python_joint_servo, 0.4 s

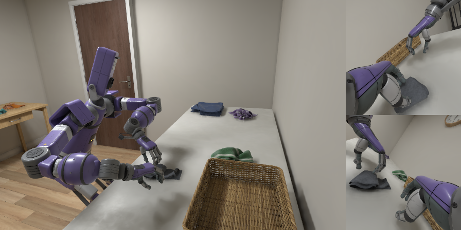R joints 71 78 -39 92 129 -43 -59, 557 -343 853, 29 29 -91, 64 64 41, 36, tips 15 21 125, 21 72 125, 4 73 125, -13 73 121. L joints 125 4 -98 107 38 -75 87, 489 -177 847, 19 -10 -98, -88 43 -21, 40, tips 15 -20 125, 21 -74 125, 4 -74 125, -13 -75 122. Torso joints 288. Base. Camera 838 -1069 1393, -23 93 -30, 97 23 -5
right.servo_j([1.245, 1.369, -0.685, 1.603, 2.253, -0.755, -1.023])
right.gripper.move(0.036)
right.move_thumb(0.015, 0.021, 0.125)
right.move_index(0.021, 0.072, 0.125)
right.move_middle(0.004, 0.073, 0.125)
right.move_ring(-0.013, 0.073, 0.121)
left.servo_j([2.189, 0.065, -1.702, 1.860, 0.672, -1.313, 1.520])
left.gripper.move(0.040)
left.move_thumb(0.015, -0.020, 0.125)
left.move_index(0.021, -0.074, 0.125)
left.move_middle(0.004, -0.074, 0.125)
left.move_ring(-0.013, -0.075, 0.122)
torso.move(0.288)
base.move(0.000, 0.000, 0.000)

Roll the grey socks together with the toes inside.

right.gripper.move(0.037)
right.move_ring(-0.013, 0.073, 0.122)
left.servo_j([2.115, 0.063, -1.757, 1.872, 0.558, -1.314, 1.571])
